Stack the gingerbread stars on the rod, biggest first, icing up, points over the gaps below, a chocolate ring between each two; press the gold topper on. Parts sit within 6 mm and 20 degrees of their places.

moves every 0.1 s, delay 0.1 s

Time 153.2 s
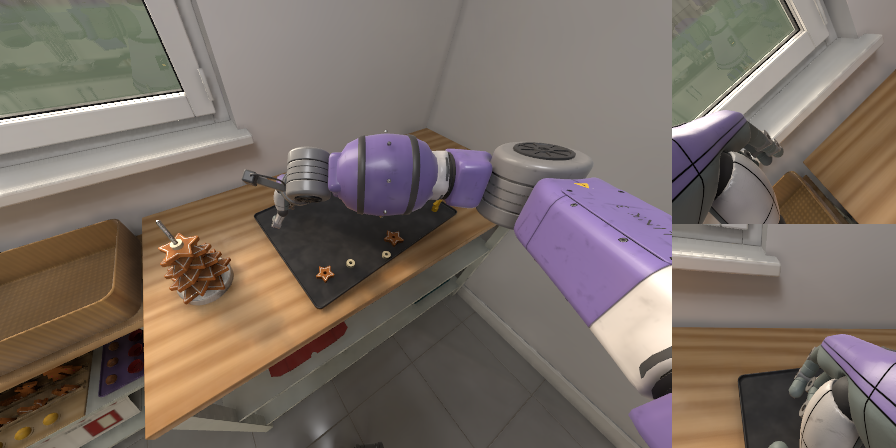C547 R470594350459591498495500600028t516517607i516577608m506543574r490540566e566546311 L380542313500600500529500404096t515512623i521394624m504394625r487393622e377529224

R544515530500513499500e522502494
R544515529500513499500e519504493
R544516529500512500500e518505492
R544515529500512500500e516505493
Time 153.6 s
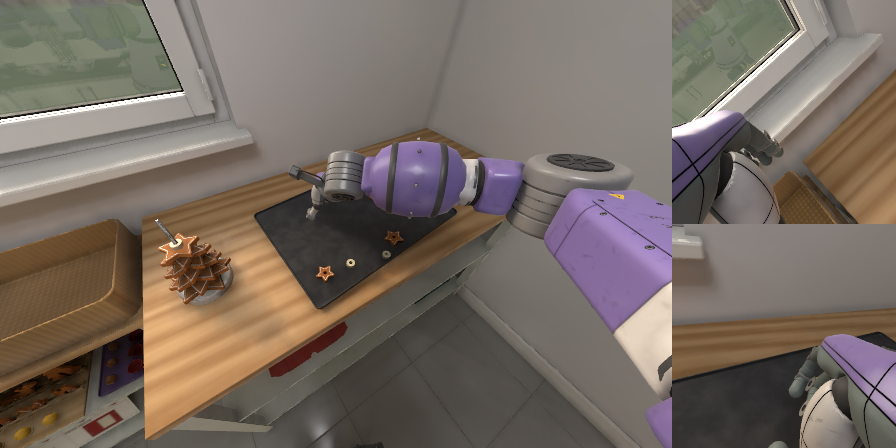C547 R490601363460591506514500599028t516517607i516577608m506543574r490540566e576548308 L380542313500600500529500404096t515512623i521394624m504394625r487393622e377529224

R543515528500512500500e513505494
R543515528500512500500e511505495
R543514529501512500500e508504495
R544516529500513499500e505505496
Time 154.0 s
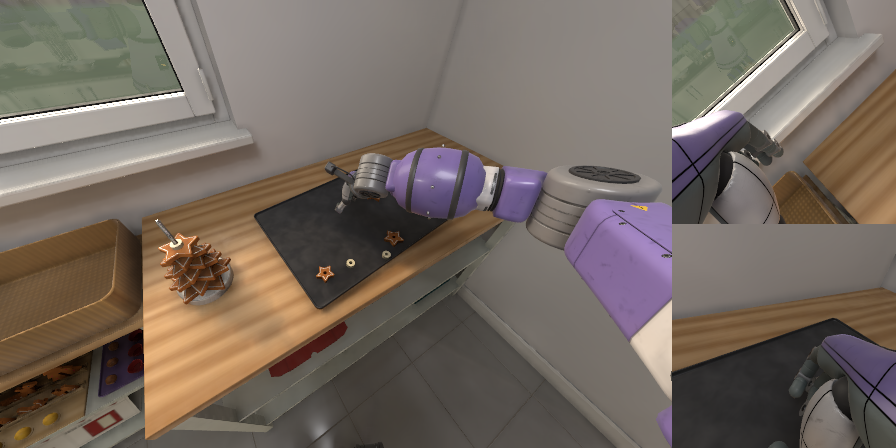C547 R509608376461591513532501595028t516517607i516577608m506543574r490540566e582550305 L380542313500600500529500404096t515512623i521394624m504394625r487393622e377529224

R542515529500512500500e502505498
R542516528500512500500e499506499
R543514528501512500500e496505500
R537512524501511500500e494505501
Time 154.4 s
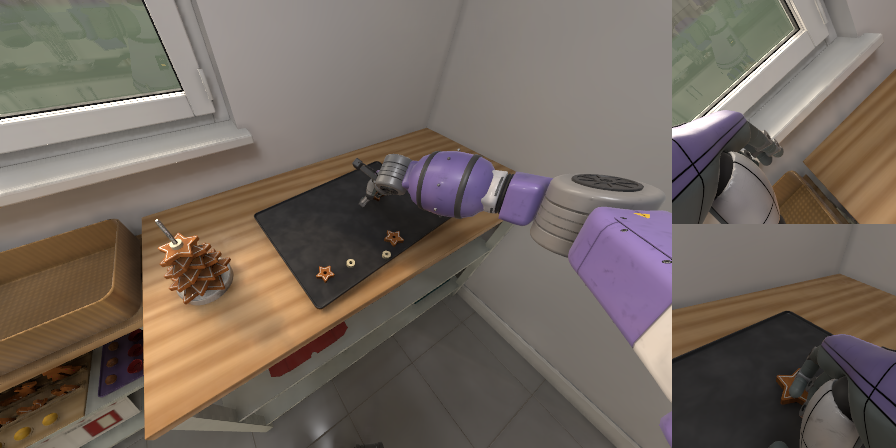C547 R529615389464591519549501587028t516517607i516577608m506543574r490540566e583552304 L380542313500600500529500404096t515512623i521394624m504394625r487393622e377529224

R529511519500509499500
R516506511
hold
hold
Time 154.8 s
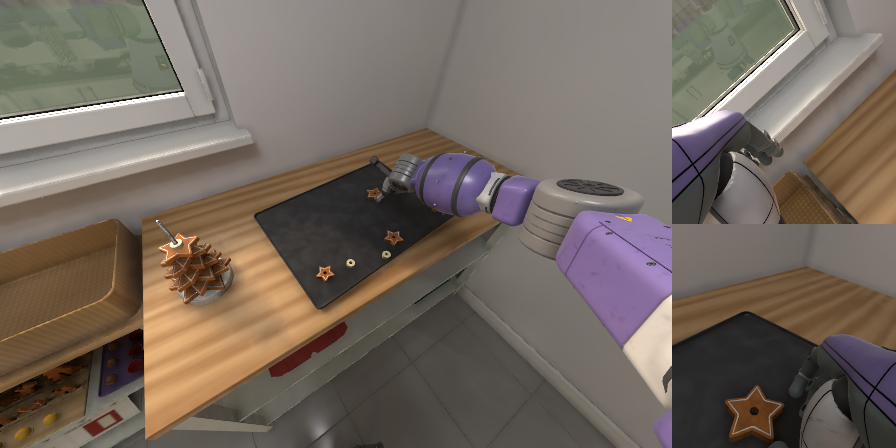C547 R541619398467591524560500580028t516517607i516577608m506543574r490540566e580554304 L380542313500600500529500404096t515512623i521394624m504394625r487393622e377529224

hold
hold
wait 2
R499500500
hold
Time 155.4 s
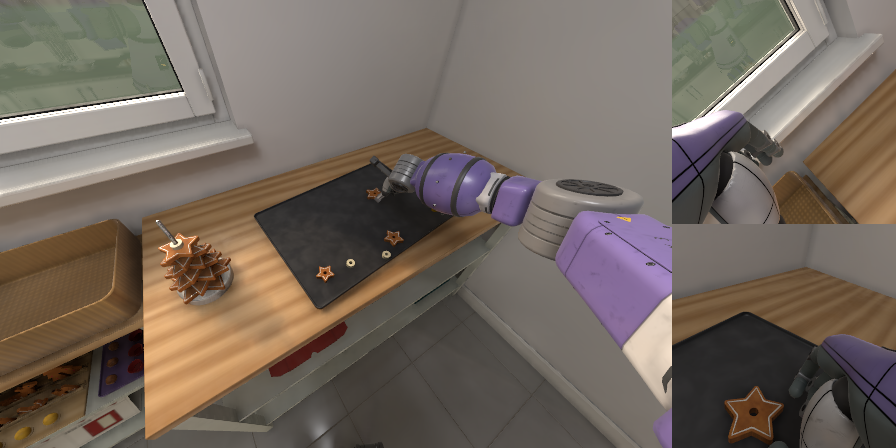C547 R541619398468591524560500580028t516517607i516577608m506543574r490540566e580554304 L380542313500600500529500404096t515512623i521394624m504394625r487393622e377529224

hold
hold
R496506510
R491511518
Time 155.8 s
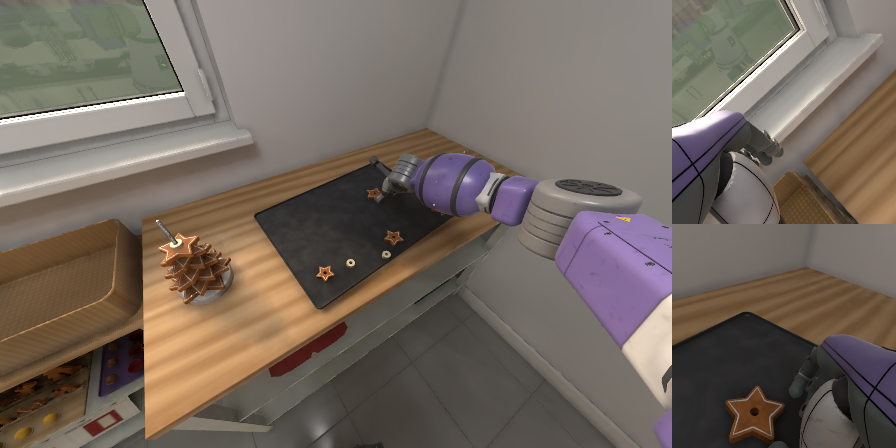C547 R541619398468591524560500580028t516517607i516577608m506543574r490540566e580554304 L380542313500600500529500404096t515512623i521394624m504394625r487393622e377529224

R491513516
R495513510
R498513504
R500512501t500502500i500497500
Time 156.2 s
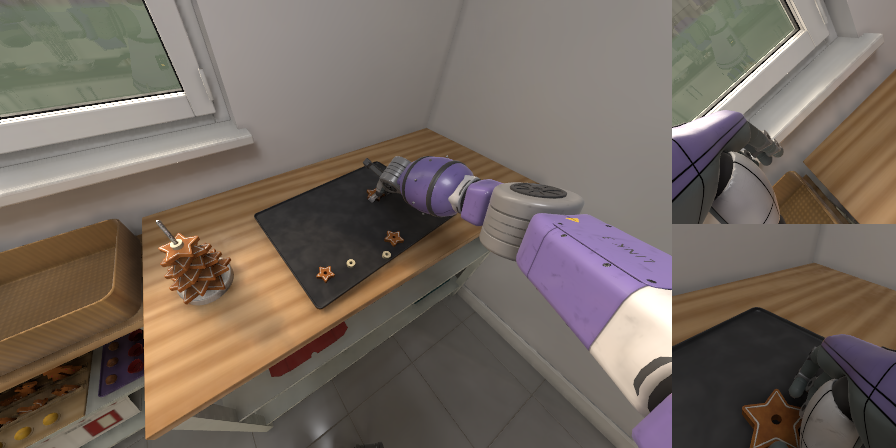C547 R538625404467592524559500580028t516517607i516577608m506543574r490540566e569557307 L380542313500600500529500404096t515512623i521394624m504394625r487393622e377529224

R500509500t501505500i501495500
R500505500i501495500
Rt501504500i501495500
Rt500501500i500499500
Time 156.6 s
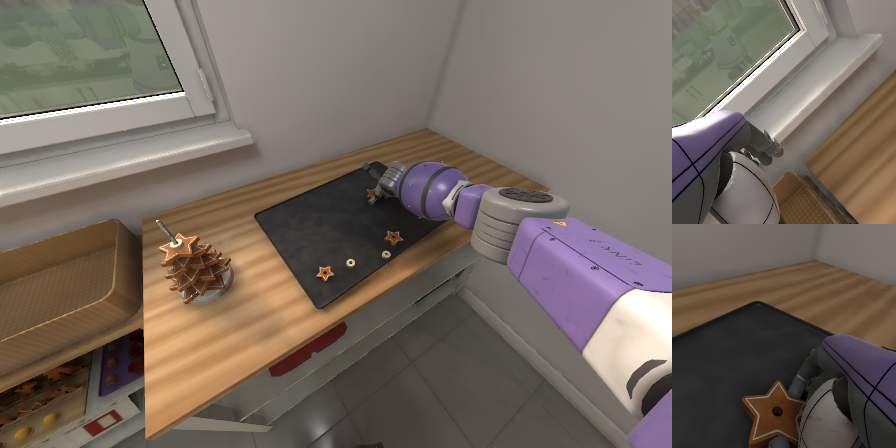C547 R538628404467591524560500580023t517520607i517573608m506543574r490540566e566560307 L380542313500600500529500404096t515512623i521394624m504394625r487393622e377529224

Ri500497499r500500499
R500502500t500504499i501494498m500500497r500500497
R500500500t500507498i501492497
R500491499i501493498m500500497r500500497
R498479498501499500500t500507498i501493498m500500497r500500497
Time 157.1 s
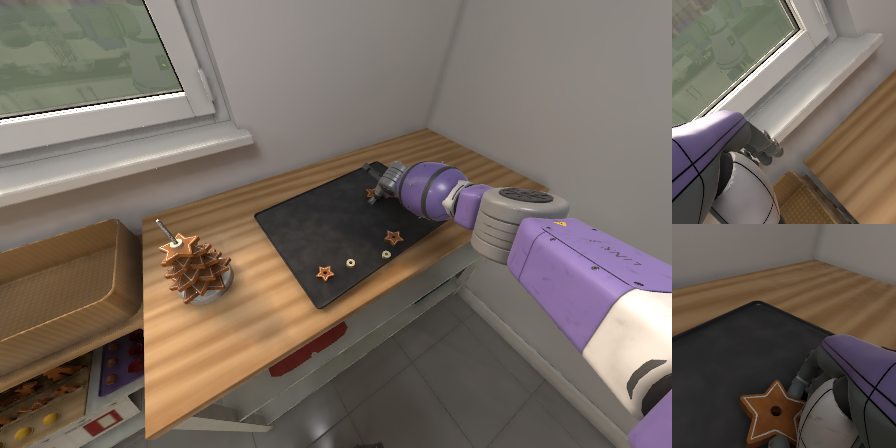C547 R538628404468592524560500580021t517521606i517571607m506544571r490540563e566559307 L380542313500600500529500404096t515512623i521394624m504394625r487393622e377529224

R487471492501495500500t500504499i501496499m500500497e521483500
R476470483500490500500m500500497r500500497
R467473477499487500500m500500497r500501497
R462478474499485500500t500504499i500495499m500500497
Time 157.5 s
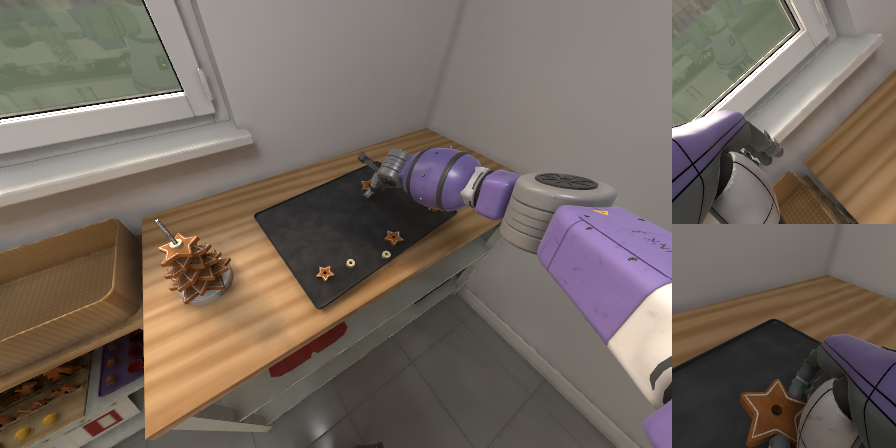C547 R531615399465591521551499586021t517521606i517571607m506544568r490540560e574553307 L380542313500600500529500404096t515512623i521394624m504394625r487393622e377529224

R460479473499484501500t500505499i501494499m500500497r500501498
R461479473500484501500t500506499i501493498m500500497r500501498e507488501
R460478472500484500500t500507498i501492497m500501498
R461479473499484500500t500508498m500501498r500501499
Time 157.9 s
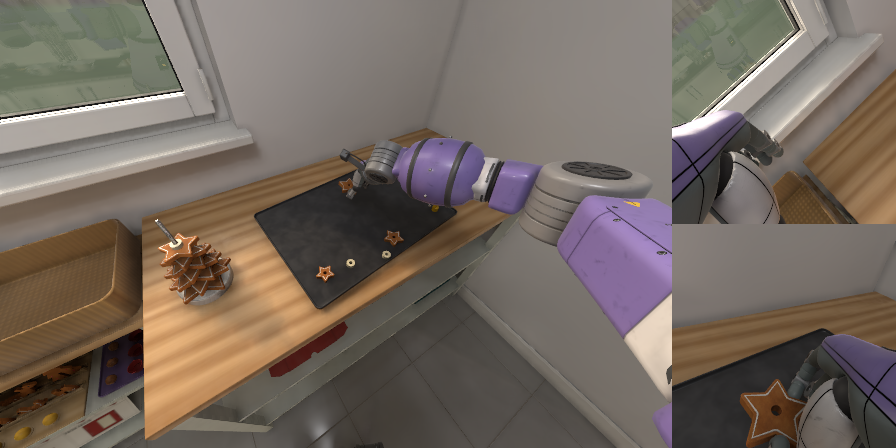C547 R513606387461591513530499596021t517521607i517571608m506544564r490542557e579549306 L380542313500600500529500404096t515512623i521394624m504394625r487393622e377529224

R459478473499483500500t500506498r500501499
R459479473500483500500i501494498
R460479472500484500500t500503499i500496499e492488505
R461479473499485500500m500500501r500500501e489486506
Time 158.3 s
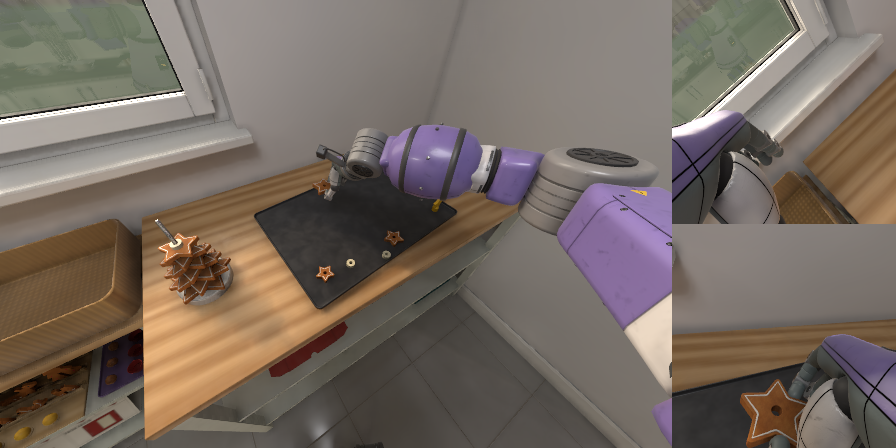C547 R495597374460592503505499600021t516521607i517571608m506545563r490543556e578545308 L380542313500600500529500404096t515512623i521394624m504394625r487393622e377529224

R460478473499484500500i501496499e486488506
R460479473500484501500m500500502e485490506
R460479473500484501500
R459479473500484500500
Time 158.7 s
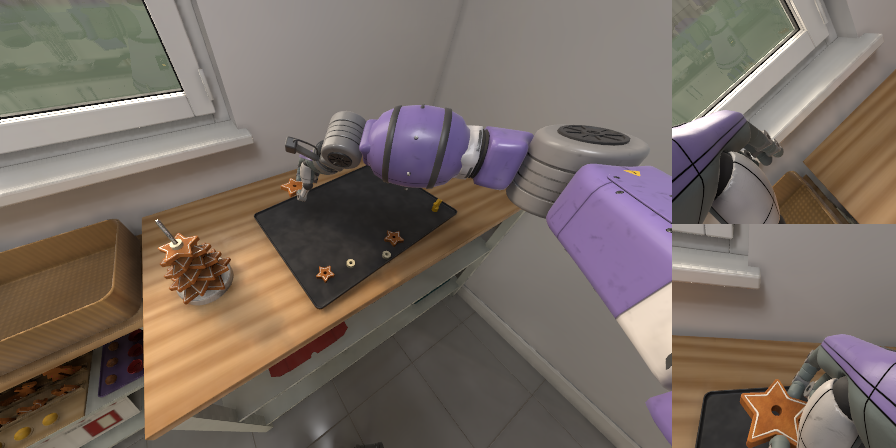C547 R477587361460591493481500598021t516521607i517571608m506545564r490543557e572540310 L380542313500600500529500404096t515512623i521394624m504394625r487393622e377529224

R460478474500484500500
R459479472499484500500
R461479474499485500500r500500501e474488504
R460480473500484501500e472488503
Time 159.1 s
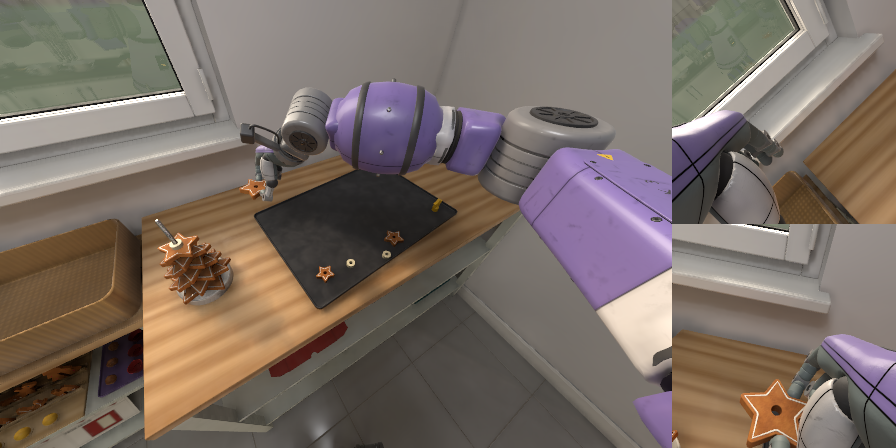C547 R460578349463591483458500591021t516521607i517571608m506545565r490543557e562536313 L380542313500600500529500404096t515512623i521394624m504394625r487393622e377529224

R458482472500484501500e469491501
R459487472500485500500e467495500
R461492473500485500500e467498499
R467497477500487500500
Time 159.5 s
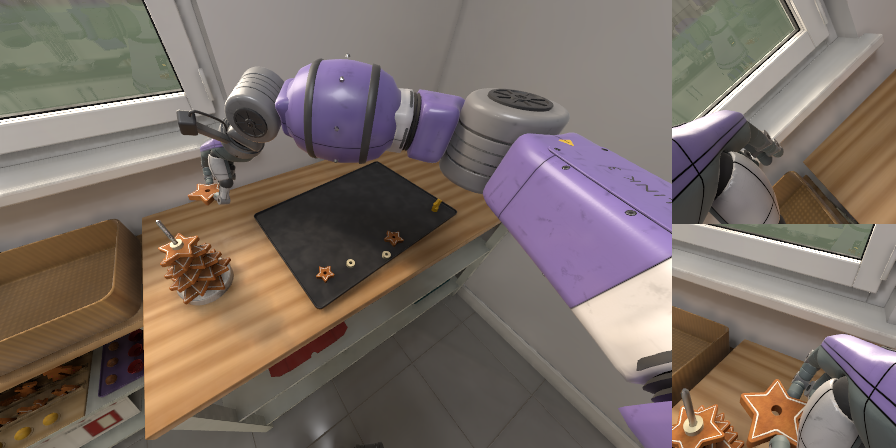C547 R441571336469591475437500578021t516521607i517571608m506545565r490543558e548532313 L380542313500600500529500404096t515512623i521394624m504394625r487393622e377529224

R481498487500493501500
hold
hold
hold
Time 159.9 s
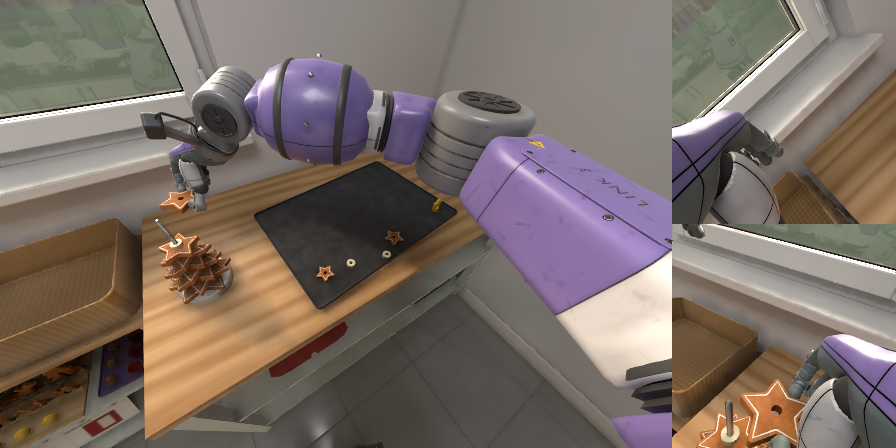C547 R435570331471591472430500572021t516521607i517571608m506545565r490543558e540532313 L380542313500600500529500404096t515512623i521394624m504394625r487393622e377529224

hold
hold
R486500490504500496500
R473500481507500493500
R473500481506499494500
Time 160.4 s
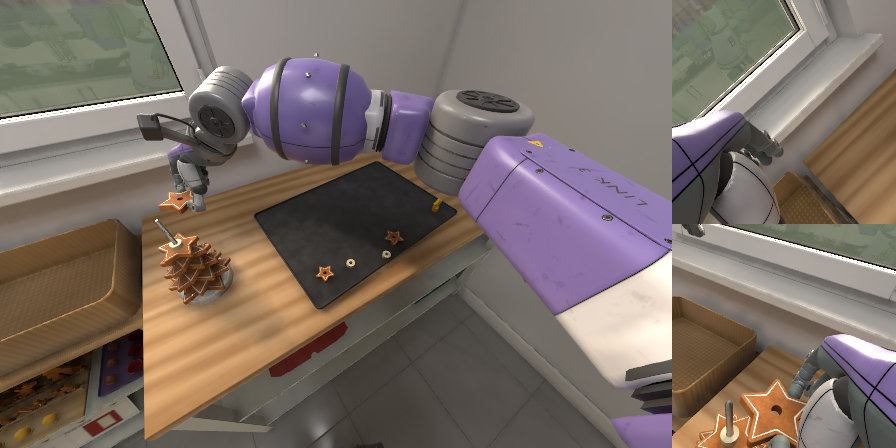C547 R432570330472592474431500572021t516521607i517571608m506545565r490543558e537531312 L380542313500600500529500404096t515512623i521394624m504394625r487393622e377529224

R481501487504499495500
R491504494
R497507498t501503499
R500509499
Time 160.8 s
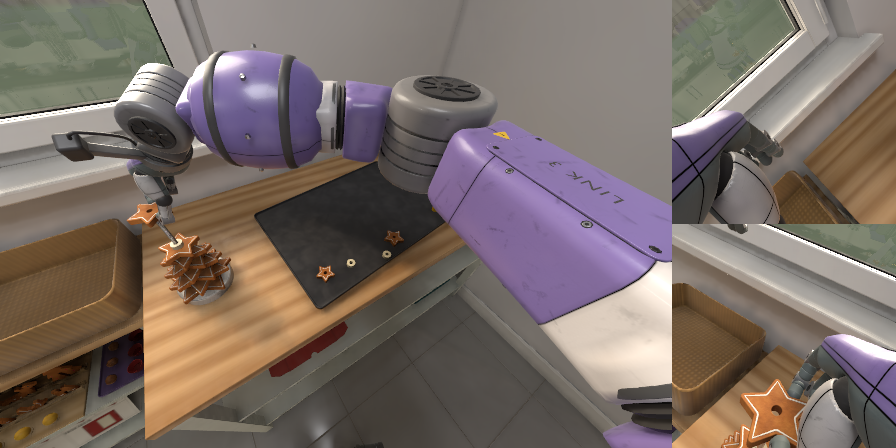C547 R424571325480596480430500571021t516521607i517571608m506545565r490543558e527528310 L380542313500600500529500404096t515512623i521394624m504394625r487393622e377529224

R500510500501500500500
R500513500e500503500
R500517500e500505500
R500526500e499513500
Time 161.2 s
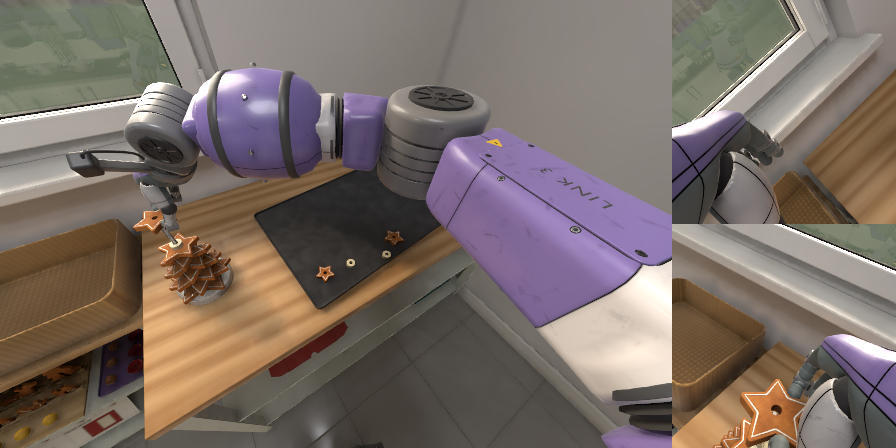C547 R424576324480596480430500571022t517521607i517571608m506545565r490543558e527530310 L380542313500600500529500404096t515512623i521394624m504394625r487393622e377529224

R500533500
R500527500e499521498
R500517500t500502499i500497499e500520498
R500508500t500501500i500499500
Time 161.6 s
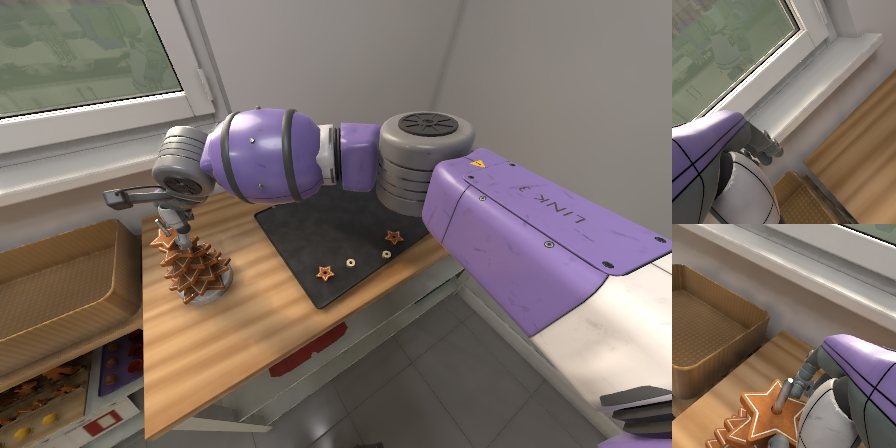C547 R424588324480596480430500571022t517521607i517571608m506545565r490543558e527538309 L380542313500600500529500404096t515512623i521394624m504394625r487393622e377529224

Rt500499500i500501500
Rt500498500i500501500
Rt500497500i500502500
Ri500502500
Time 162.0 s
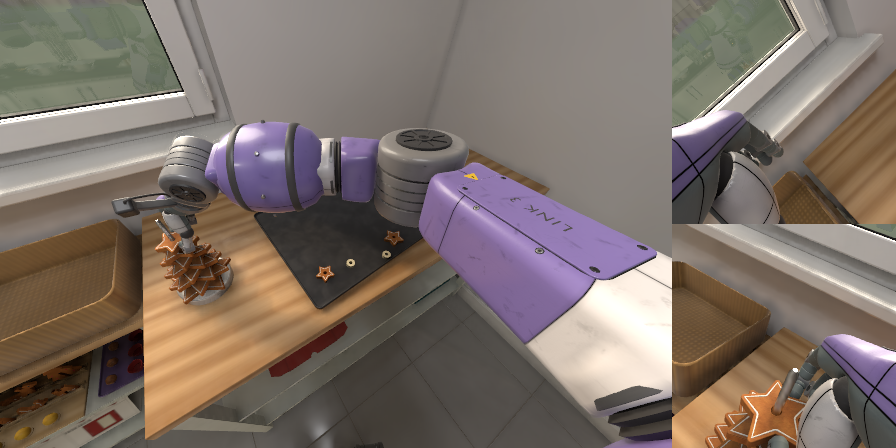C547 R424590324480596480430500571023t517520607i517573608m506545565r490543558e527541309 L380542313500600500529500404096t515512623i521394624m504394625r487393622e377529224

Rt499496501i499504500
Rt499498500m500499504r500499503
Rm500500506r500499505
Ri500501499m500500506r500498506
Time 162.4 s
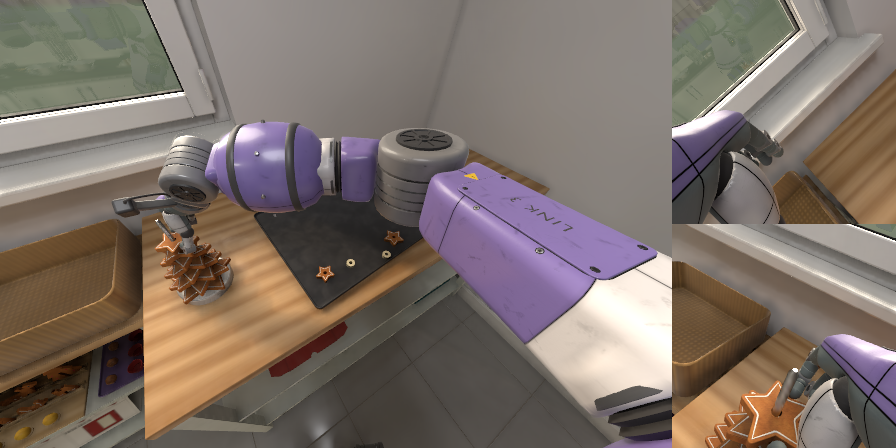C547 R424590325480596480430500571029t517516607i516576608m506544565r490542558e527540309 L380542313500600500529500404096t515512623i521394624m504394625r487393622e377529224

Rm500500505r500499505
Rm500499504r500499503
hold
hold
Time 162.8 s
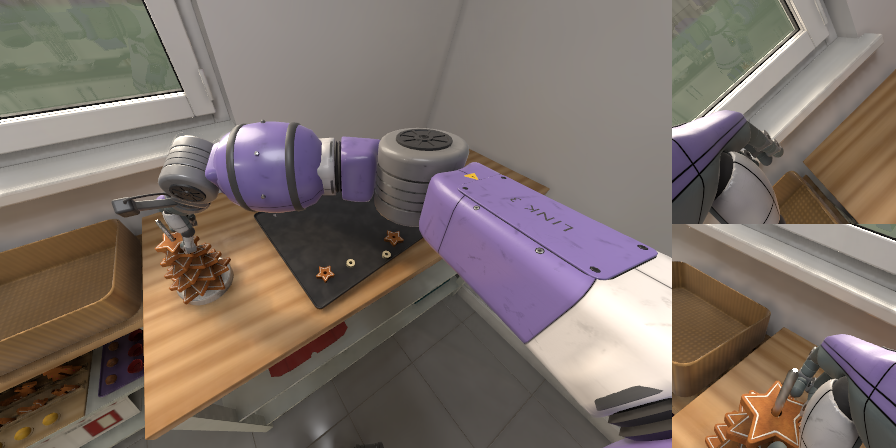C547 R424590325480596480430500571029t516516607i516577607m506544573r490541565e527540309 L380542313500600500529500404096t515512623i521394624m504394625r487393622e377529224

R506487505r500500501
R513477511
R526481520500501500500
R538493526499502500500t500503499i500497500
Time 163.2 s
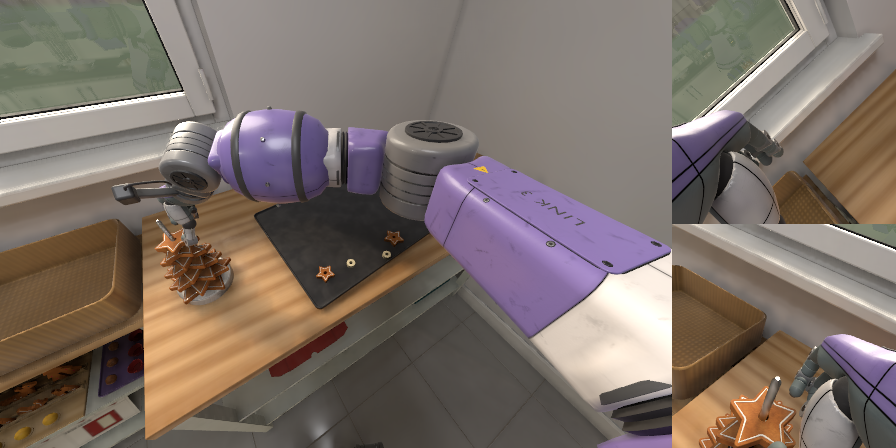C547 R427585327480596481430499571029t516516607i516577607m506543574r490540566e530538310 L380542313500600500529500404096t515512623i521394624m504394625r487393622e377529224

R546503523499504501500t500505499i500495500
R549512514499506501500t500506500e547505505
R549518505498507501500i500496500e549507501
R548521499498507502500e548512497
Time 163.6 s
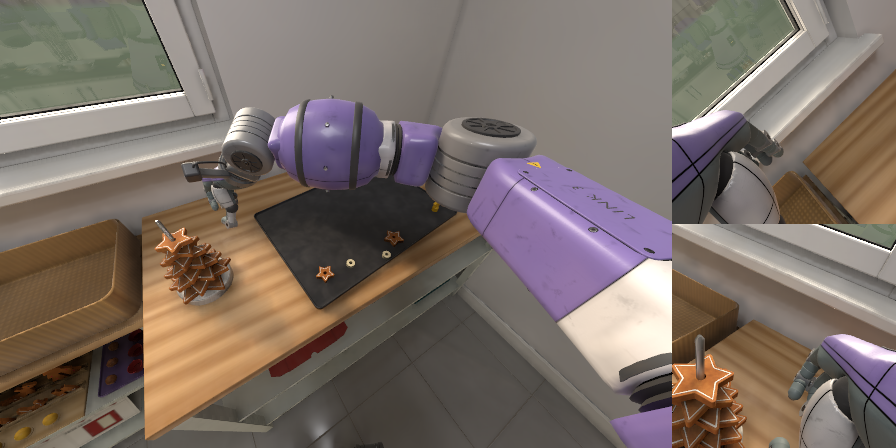C547 R446585336477596481434499576022t516521606i517573607m506543574r490540566e548539313 L380542313500600500529500404096t515512623i521394624m504394625r487393622e377529224

R548523498498508502500i500498500e548514493
R549524498498508501500t500498500r500500499
R549523498499508501500r500499500
R549523497499509501500t500500499i500499500r500499500
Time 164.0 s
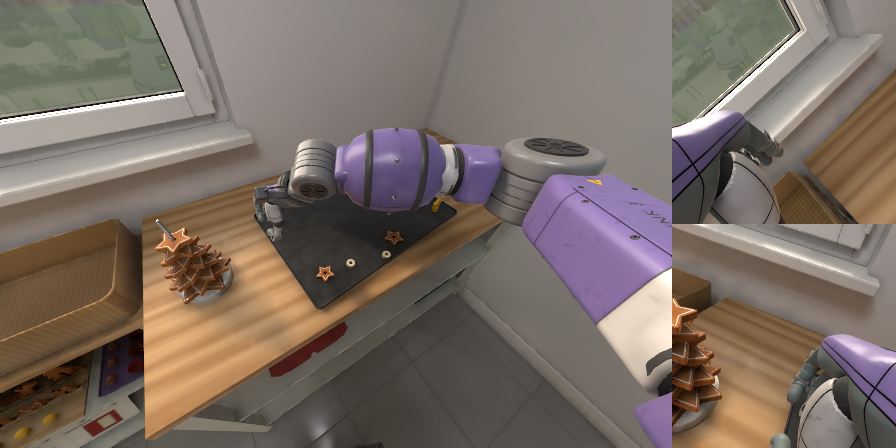C547 R467595335472594482444500583019t516523607i517571607m506543574r490540566e569545310 L380542313500600500529500404096t515512623i521394624m504394625r487393622e377529224

R549523497498509502500t501504499i501496499m500500499r500500499e544511480
R550523498498508502500t500501500i500499500m500501500r500501500e543508478
R548522498499508502500t501501500i500501500e539508475
R548523497499508501500m500500501r500500501e537507473
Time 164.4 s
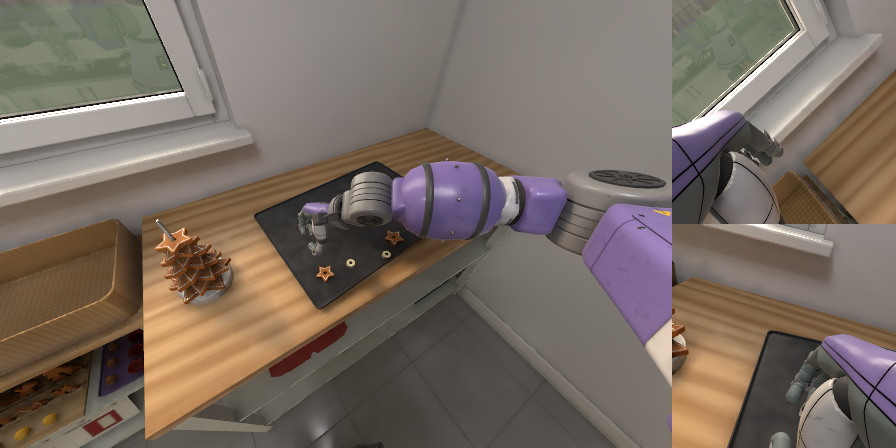C547 R489605334467593484455500590017t517524606i517568607m506543573r490540565e588550302 L380542313500600500529500404096t515512623i521394624m504394625r487393622e377529224

R549523498499508501500e536505471
R547523497499508502500e532504471
R543520498499508502500
R535516498499506501500
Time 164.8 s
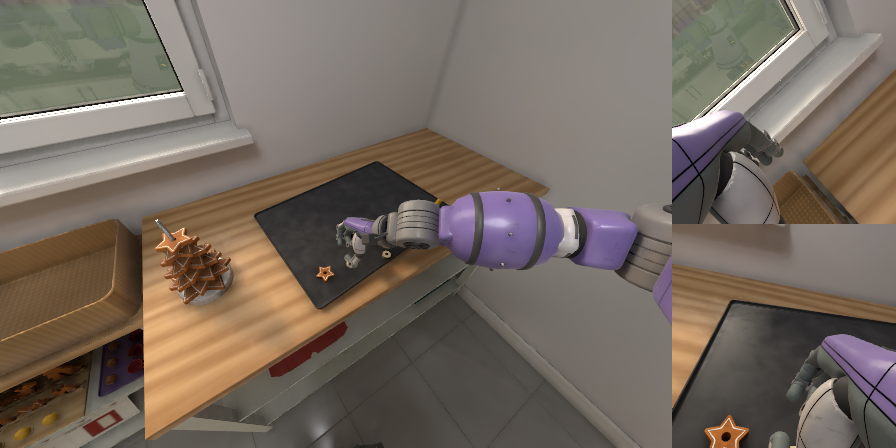C547 R510615333463592487467500594018t517524606i517570607m506544574r490540566e604553289 L380542313500600500529500404096t515512623i521394624m504394625r487393622e377529224

R521510499
R506503500500501500500
hold
hold
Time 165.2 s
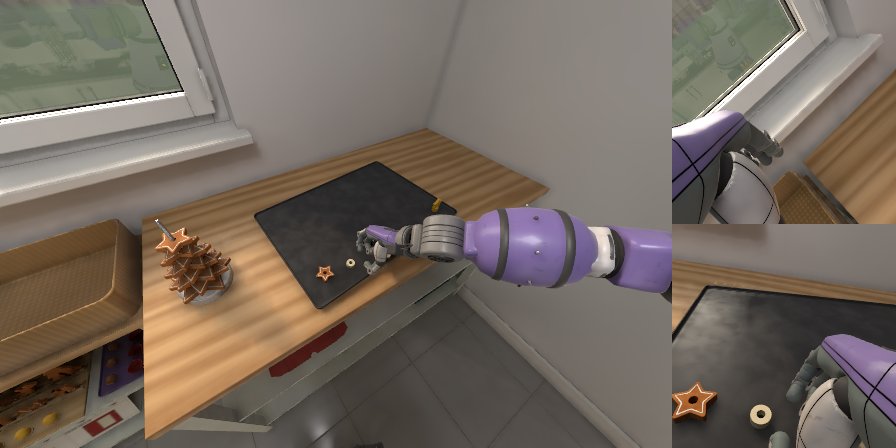C547 R519619333461591489472500596018t517524606i517570607m506543574r490540566e610553283 L380542313500600500529500404096t515512623i521394624m504394625r487393622e377529224

R489506502
R481511504
R482514503
R489513502
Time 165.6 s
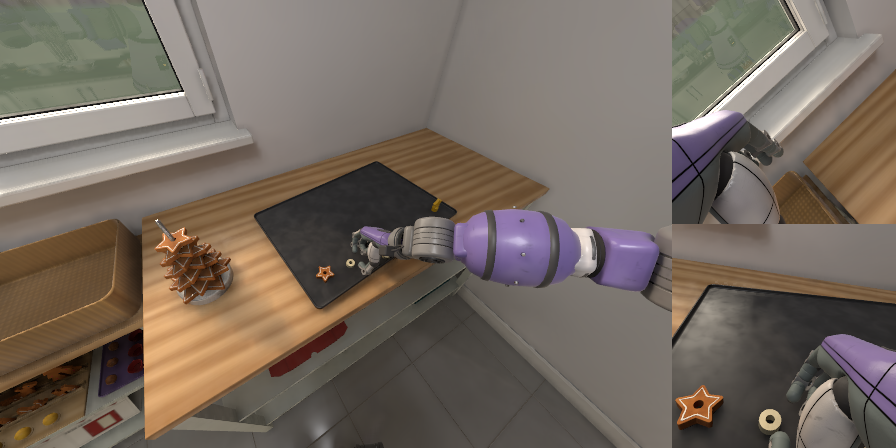C547 R515622334461591489472500596018t517524606i517570607m506543574r490540566e606556285 L380542313500600500529500404096t515512623i521394624m504394625r487393622e377529224

R495513500
R498513499t500502500i500498500
R499509500t500505500i500496500
R500504500
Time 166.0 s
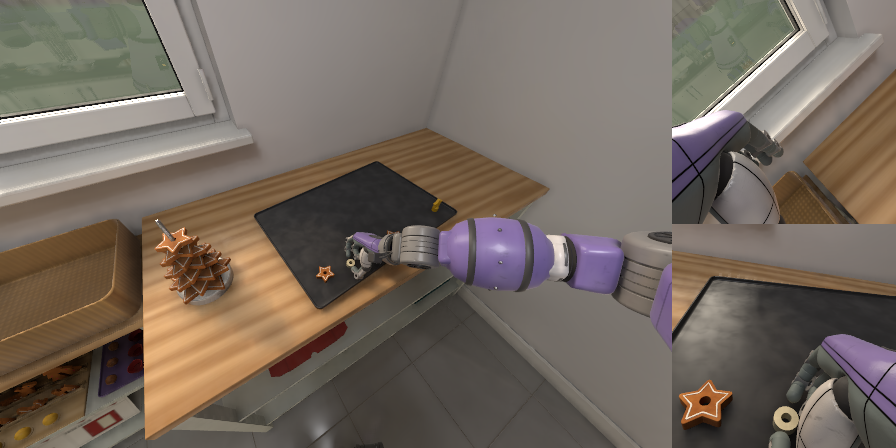C547 R512627334461591489472500596018t517524606i517570607m506543574r490540566e603560286 L380542313500600500529500404096t515512623i521394624m504394625r487393622e377529224

Ri501496501
Ri500496501
Ri500496500
Rt499502500i500495500
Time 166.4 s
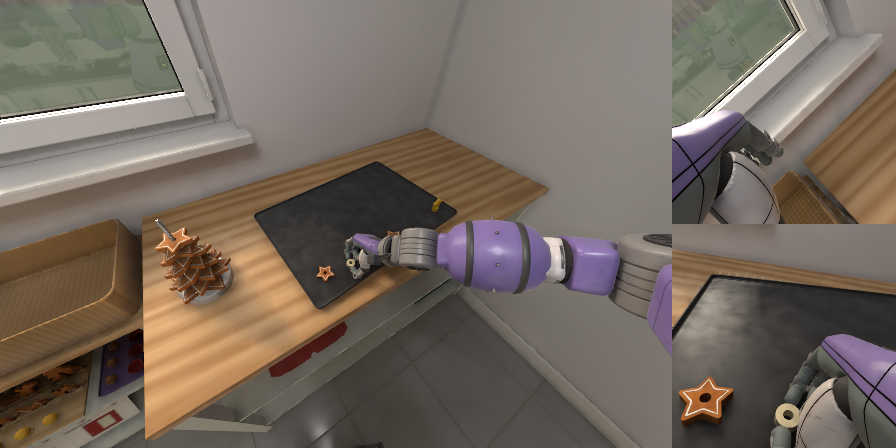C547 R512628334461591489472500596011t518528606i518565608m506543574r490540566e603560286 L380542313500600500529500404096t515512623i521394624m504394625r487393622e377529224

R501500500t500503500i501495500
R500491500t500501500i500499500
R498479499t500501499i500499498m500500499r500500499e503488503
R487470498t500503498i500497497m500500497r500500497e498486509
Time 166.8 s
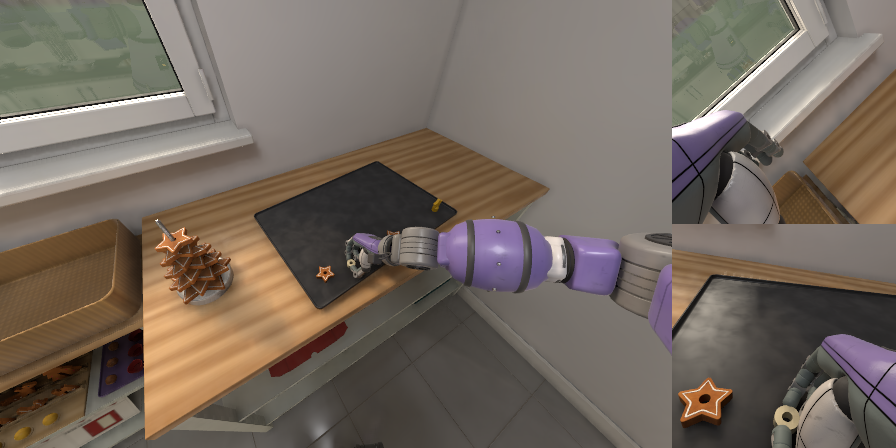C547 R512626334461591489473500596008t517529607i518562608m506543574r490540566e603560286 L380542313500600500529500404096t515512623i521394624m504394625r487393622e377529224

R475466497500499500500t500502499i500498499
R465468496i500497500m500500497r500500497
R459469495500499500500m500500497r500500497
R456469494m500500497
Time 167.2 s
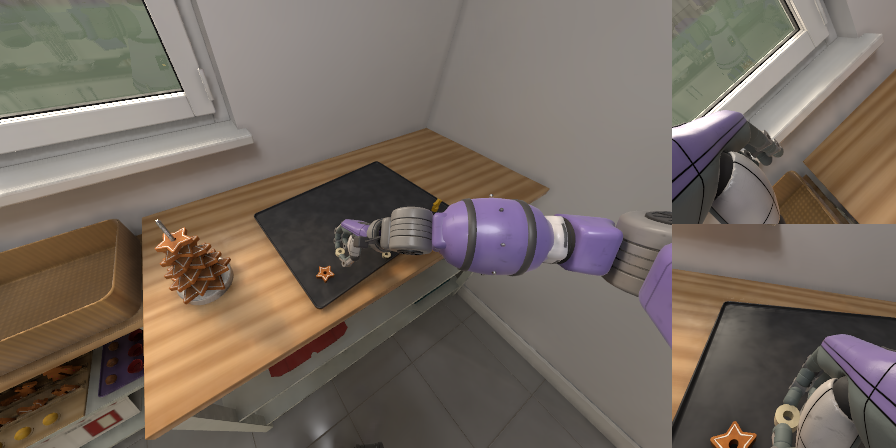C547 R502613333461591489472500596008t518530606i518563608m507543571r490540563e599556292 L380542313500600500529500404096t515512623i521394624m504394625r487393622e377529224

R457470494500499500500i501496498m500500497r500501498e467493524
R457470494500498500500t500502499m500500497r500501498e465490523
R457470494r500501498e462491522
R457471494500499500500t500501500i500497499e461491519
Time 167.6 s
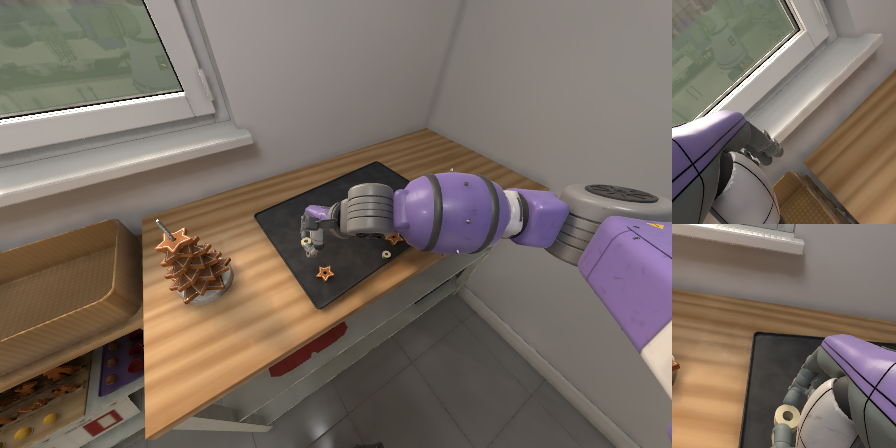C547 R483600330461591488470500595007t518530606i518562608m507544568r490541560e585554302 L380542313500600500529500404096t515512623i521394624m504394625r487393622e377529224

R457471494e460489517
R456469494500499501500m500501500e458486515
R457472494500499500500t500501499i501496498e458486512
R457470494500499500500e457484509
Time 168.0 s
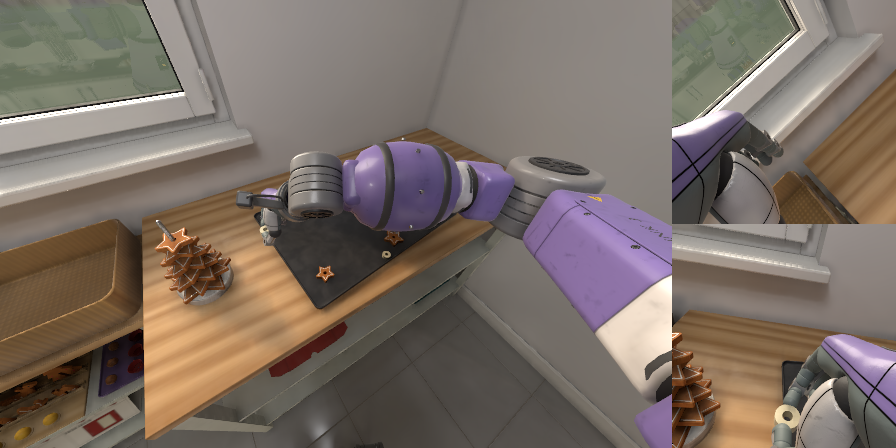C547 R464587328461591487469500595007t518530606i518563608m507544566r490541559e567548310 L380542313500600500529500404096t515512623i521394624m504394625r487393622e377529224

R456471494i501497498e456483506
R454476494501499500500e454485502
R453481494501498500500e453487499
R455488494e457491496
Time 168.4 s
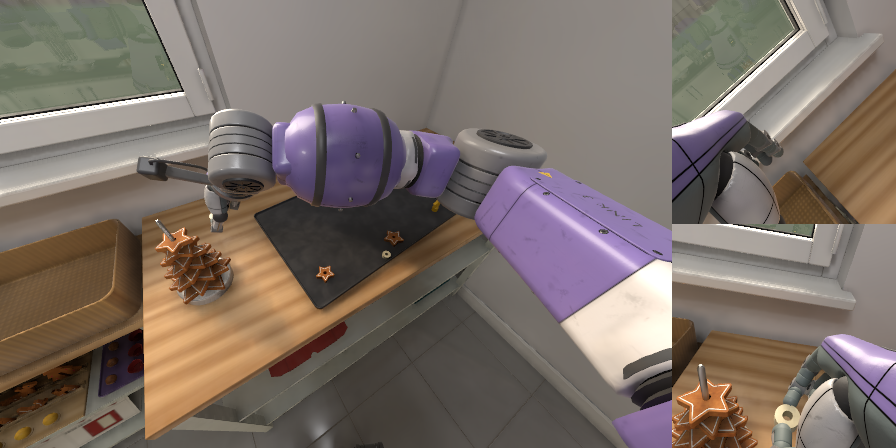C547 R445575325462592487467500595008t518531606i518563608m507544567r490541559e547542313 L380542313500600500529500404096t515512623i521394624m504394625r487393622e377529224

R461494496500499501500t500502499i500496498e463490494
R477497498i500495498m500500499r500501499e480491496
Rt500503499m500500498r500501498
Rm500500497
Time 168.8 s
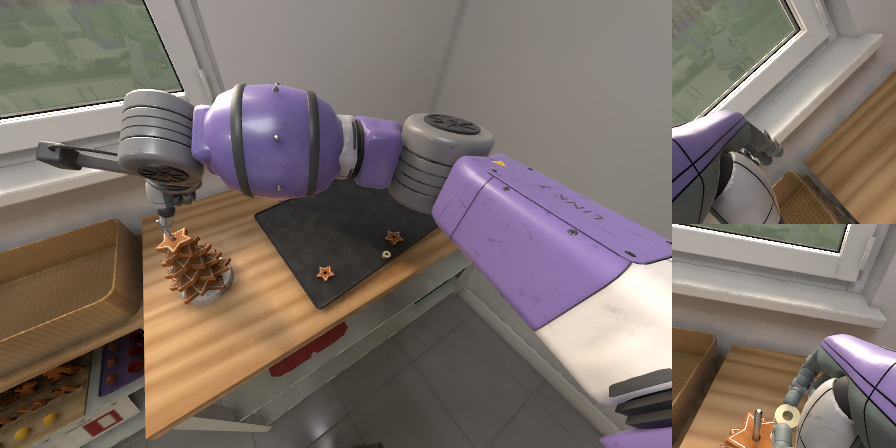C547 R429571323462591486465500594008t518531606i518563608m507544566r490542559e532537311 L380542313500600500529500404096t515512623i521394624m504394625r487393622e377529224

Rt500501499i501497499m500500499
Rm500500501r500500501
hold
R494500499m500500502e494496499
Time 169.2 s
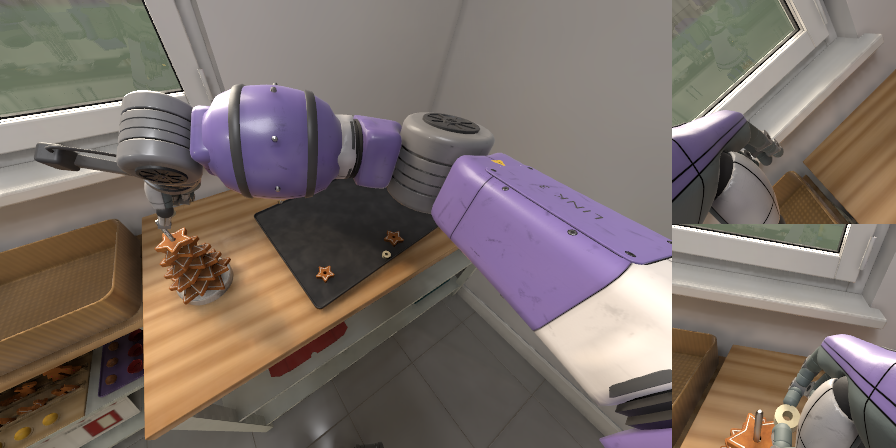C547 R429571323462591486466500594008t518531606i518563608m507544565r490542557e532537311 L380542313500600500529500404096t515512623i521394624m504394625r487393622e377529224

R483501499e483489496
R480502499e481489494
R486503499e487495496
R495505500r500499501
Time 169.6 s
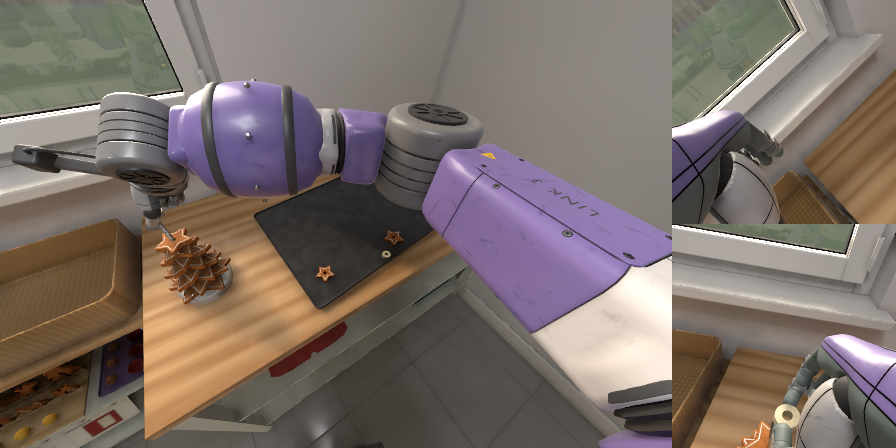C547 R423572323462591486465500594008t518531606i518563608m507544566r490542558e526534310 L380542313500600500529500404096t515512623i521394624m504394625r487393622e377529224

R499508500
R500509500
R500512500
R500518500
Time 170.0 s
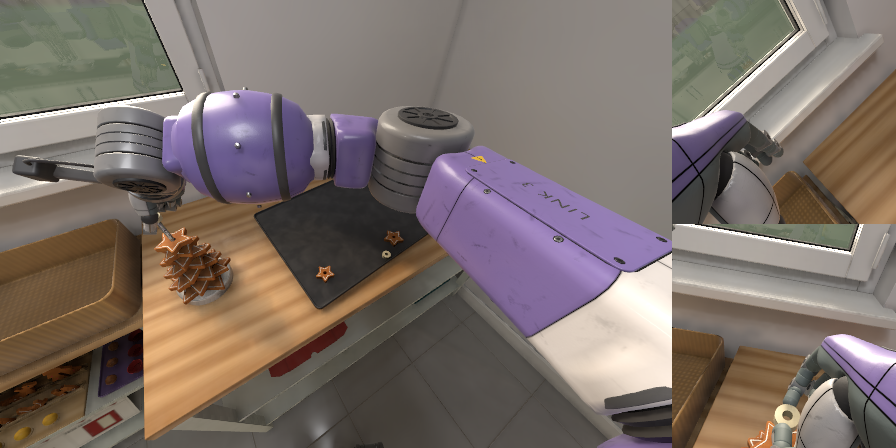C547 R422575323462591486465500594008t518531606i518563608m507544566r490541559e525535309 L380542313500600500529500404096t515512623i521394624m504394625r487393622e377529224

R500526500
R500528500
R500521500
R500512500i500498500
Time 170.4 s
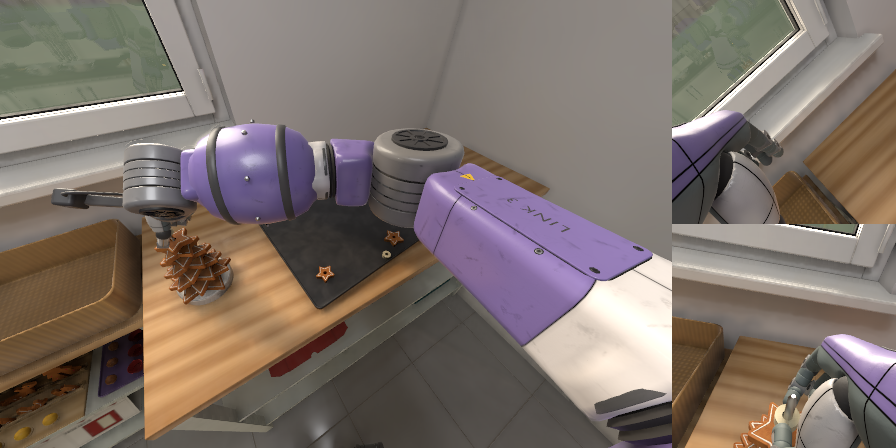C547 R422585323462591486466500594008t518531606i518563608m507544566r490541559e525541308 L380542313500600500529500404096t515512623i521394624m504394625r487393622e377529224

Rt500501500i500499500
Rt500499500i500501500
Rt500498500i500502499
Rt500497500i500502499
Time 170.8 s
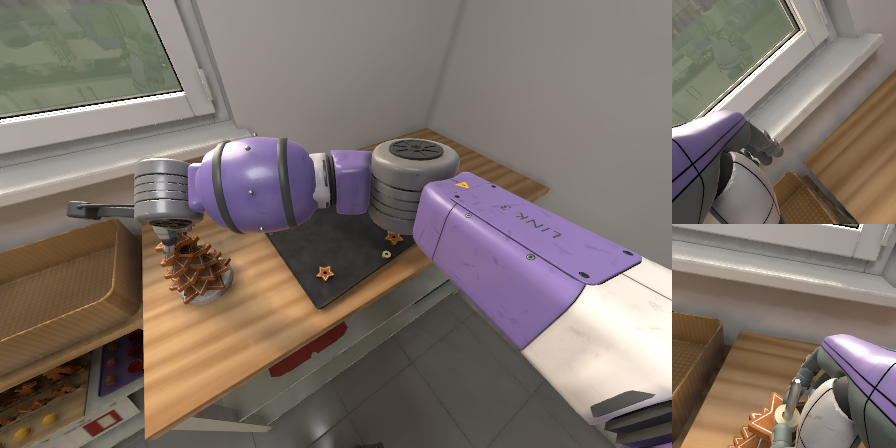C547 R422588323462591486466500594008t518530606i518563609m507544566r490541559e525543308 L380542313500600500529500404096t515512623i521394624m504394625r487393622e377529224

Rt500496501i500503500
Rt499495500i499505500m500499503r500499503
Rm500499505r500499504
Rm500500506r500499505
